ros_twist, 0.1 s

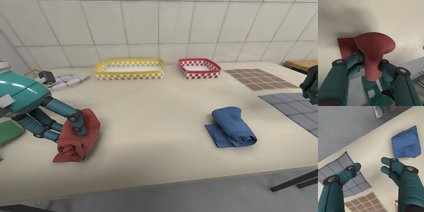R 367 -355 927, 0 -1 -100, 33 94 -1, 45, tips 0 -32 146, 12 30 147, -12 30 147. L 345 195 843, 1 -40 -92, 4 -92 40, 11, tips 0 14 144, 12 -14 146, -12 -14 146. Base. Head 0 40. Camera 193 0 1051, 77 0 -64, 0 -100 0

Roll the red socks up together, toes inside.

right_twist: {linear: {x: 0.000, y: 0.000, z: 0.000}, angular: {x: 0.00, y: 0.00, z: 0.00}}
right_gripper: {position: 0.045}
right_thumb: {thumb_x: 0.000, thumb_y: 0.000, thumb_z: 0.000}
right_index: {index_x: 0.000, index_y: 0.000, index_z: 0.000}
right_middle: {middle_x: 0.000, middle_y: 0.000, middle_z: 0.000}
left_twist: {linear: {x: -0.001, y: 0.047, z: -0.007}, angular: {x: -0.61, y: -0.03, z: 0.00}}
left_gripper: {position: 0.000}
left_thumb: {thumb_x: 0.000, thumb_y: 0.000, thumb_z: 0.000}
left_index: {index_x: 0.000, index_y: 0.000, index_z: 0.000}
left_middle: {middle_x: 0.000, middle_y: 0.000, middle_z: 0.000}
cmd_vel: {linear: {x: 0.000, y: 0.000}, angular: {z: 0.00}}
head: {pan: 0.00, tilt: 0.00}
